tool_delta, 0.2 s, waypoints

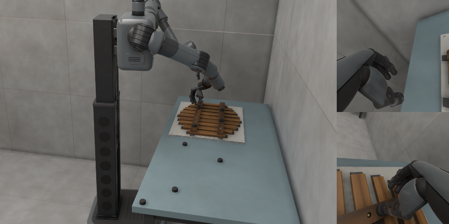R 198 748 1994, 1 100 -1, -58 1 82, 30, tips 17 24 123, 26 70 124, 6 71 124, -13 40 66. L 247 650 2209, 0 100 -1, -87 -1 -50, 40, tips 17 -18 124, 26 -75 124, 6 -75 125, -13 -40 66. Base. Camera 814, 2 38 93, 100 -4 0

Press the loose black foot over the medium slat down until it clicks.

R501499508498500499501t500499501i500499500m500499500r500500500 L504499501500500501494t500496500i500503500m500504500r500500500 B500500500
